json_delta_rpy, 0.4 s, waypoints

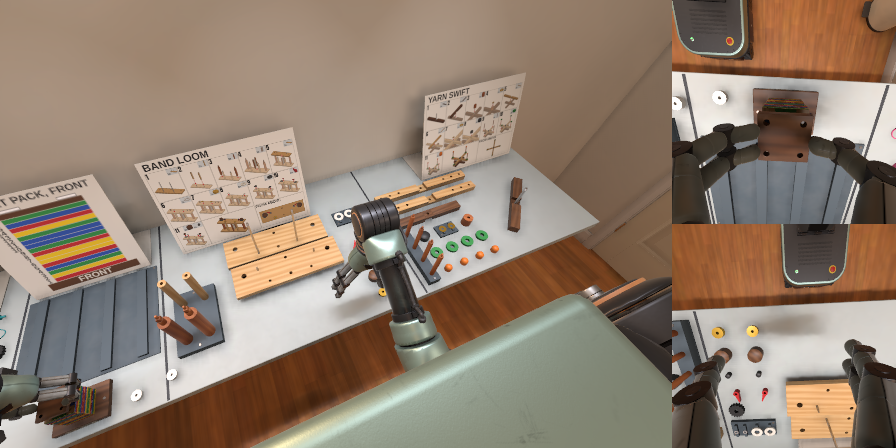R 393 -216 135, 0 0 -100, 0 100 0, 126, tips 0 -75 146, 12 74 147, -12 74 147. L 403 477 94, 0 -1 -100, 0 100 -1, 46, tips 0 33 130, 12 -31 130, -12 -31 131. Base. Camera 121 -27 787, 56 -23 -80, -38 -92 0

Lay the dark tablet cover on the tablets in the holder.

{"right": {"position": {"x": 0.0, "y": 0.0, "z": -0.1}, "rotation": {"roll": 0.1, "pitch": 0.0, "yaw": 0.0}}, "left": {"position": {"x": 0.1, "y": 0.3, "z": -8.1}, "grip": 0.25, "thumb": {"thumb_x": 0.0, "thumb_y": -4.4, "thumb_z": -1.7}, "index": {"index_x": 0.0, "index_y": 2.6, "index_z": -1.0}, "middle": {"middle_x": 0.0, "middle_y": 3.5, "middle_z": -0.9}}, "base": {"forward": 0.0, "left": 0.2, "turn_left": 0.0}}
